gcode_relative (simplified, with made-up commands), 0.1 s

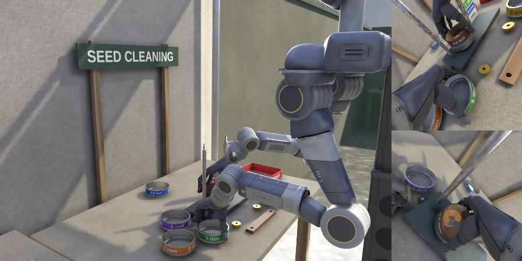R 450 -8 71, 0 0 -100, 97 25 0, 96, tips 15 -14 122, 21 108 123, 4 103 125, -12 100 121, -27 90 109. L 351 156 27, 0 -1 -100, -86 51 -1, 96, tips 15 17 120, 21 -109 123, 4 -106 125, -13 -104 122, -28 -102 104. Base. Camera -150 999 561, 55 -81 -21, -83 -56 0

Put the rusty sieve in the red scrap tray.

T1 G91 G1 X0.0 Y0.0 Z0.0 A0.0 B0.0 C0.0 S85.9
T2 G91 G1 X-0.4 Y0.1 Z9.0
T2 M100 (thumb) 0.0 0.9 -0.4
T2 M100 (index) -0.1 1.5 0.3
T2 M100 (little) -0.4 -0.6 -0.9
